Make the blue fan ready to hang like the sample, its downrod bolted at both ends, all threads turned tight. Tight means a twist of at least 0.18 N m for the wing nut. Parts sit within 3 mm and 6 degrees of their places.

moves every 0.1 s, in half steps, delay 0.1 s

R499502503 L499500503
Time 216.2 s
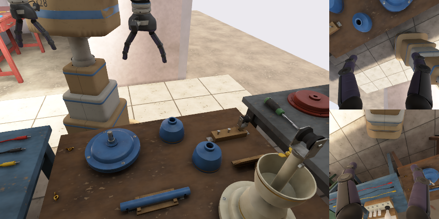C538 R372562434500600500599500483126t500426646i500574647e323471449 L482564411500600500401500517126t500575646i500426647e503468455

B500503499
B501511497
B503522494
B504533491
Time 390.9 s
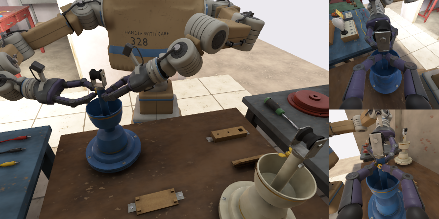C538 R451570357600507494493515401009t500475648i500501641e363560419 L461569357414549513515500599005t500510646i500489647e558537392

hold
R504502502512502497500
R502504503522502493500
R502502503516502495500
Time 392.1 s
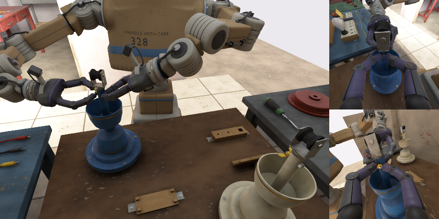C538 R451570357600504493492532406010t500475648i500502641e363562419 L461569357414549513515500599005t500510645i500489647e558537392

hold
hold
R502500503497500502500t500504499i500496498 Lt500493497i500515493
R502498503489500502500t500501500i500498500 L506498501t500498499i500505498
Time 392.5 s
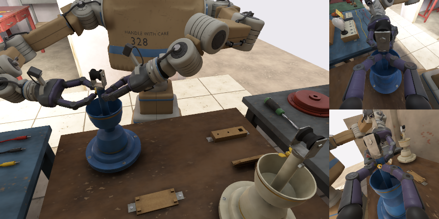C538 R451571357600504494493533406010t500475648i500501640e363562419 L461569357414549513515500599005t500510645i500489647e558537392

R503498505485500502500t500499500i500501500 L514490500t500501500i500499500
R502498506483500503500t500496500i500503500 L527480497t500503500i500497500
R498498508482500505500t500494499i500505500 L545466496t500505500i500495500e535472504
R494498509482500505500t500485498i500527504 L558456494t500516500i500484500
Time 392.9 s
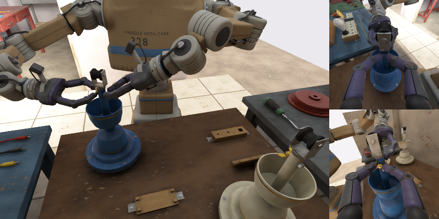C538 R451570357600506493492524403011t500474648i500502641e362561420 L463567357414549513515500599006t500511646i500488647e560536392

R485496510488500503500t500491499i500534505 L562452494t500520500i500481500
R473494510t500498499i500531504 L560452493
R454490513t500504500i500512502 L549462495t500508500
R439486515i500501501 L534476498
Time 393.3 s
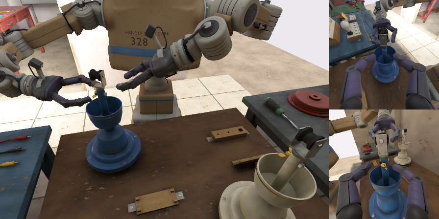C538 R448569359599508492491513401049t500462646i500528645e360560422 L475558355414549513515501599039t500529646i500473647e569529393

R434486518500500500500t500502500 L517488501
R435486517
R446488515
R464492511
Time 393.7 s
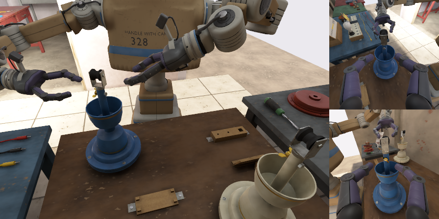C538 R433566362599508492491513401051t500466646i500533646e355555429 L481553354414549513515500599049t500533646i500467647e571527394

R483496506
hold
hold
hold
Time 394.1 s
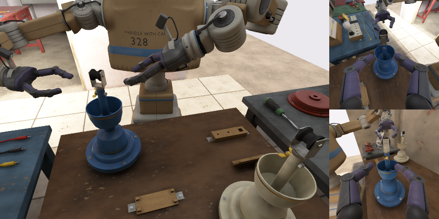C538 R428565363599507492491513401050t500466646i500533646e354553431 L481553354414549513515500599049t500533646i500467647e571527394

hold
hold
hold
hold
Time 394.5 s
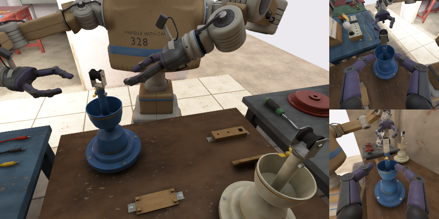C538 R428565363599507492491513401050t500466646i500533646e354553431 L481553354414549513515500599049t500533646i500467647e571527394

hold
hold
hold
hold
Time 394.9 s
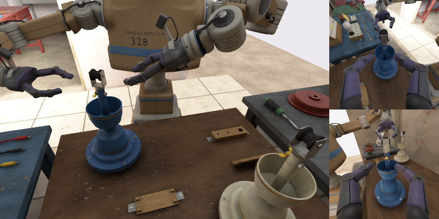C538 R428565363599507492491513401050t500466646i500533646e354553431 L481553354414549513515500599049t500533646i500467647e571527394

done
